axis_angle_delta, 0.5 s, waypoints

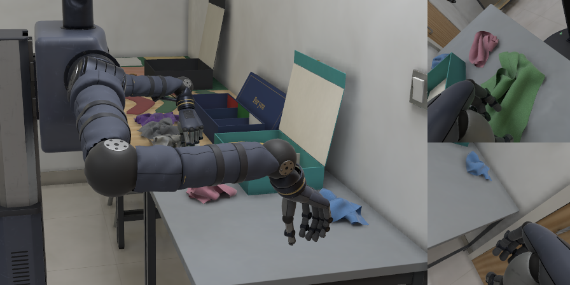R 453 -429 963, 0 0 -100, 86 51 0, 26, tips 15 26 124, 21 68 125, 4 67 125, -12 68 122, -28 69 109. L 422 507 841, 0 -3 -100, -4 100 -3, 25, tips 15 -19 124, 15 -74 126, 6 -44 74, -10 -40 66, -21 -39 59. Base. Camera -38 -1567 1556, 25 92 -31, 97 -25 2

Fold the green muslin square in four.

right position: 0.0 0.0 0.0; gripper: 2.7; thumb: 0.0 0.0 0.0; index: 0.0 0.1 0.0; middle: 0.0 -0.1 0.0; ring: 0.0 0.0 0.0; little: 0.0 -0.1 0.0
left position: 0.1 -0.1 -2.6; rotation: 0.89 0.07 -0.45 1.1; gripper: 2.4; thumb: 0.0 0.0 0.0; index: 0.0 0.0 0.0; middle: 0.0 0.0 0.1; ring: 0.0 0.0 0.0; little: 0.0 0.0 0.0
base: 0.0 0.0 0.0
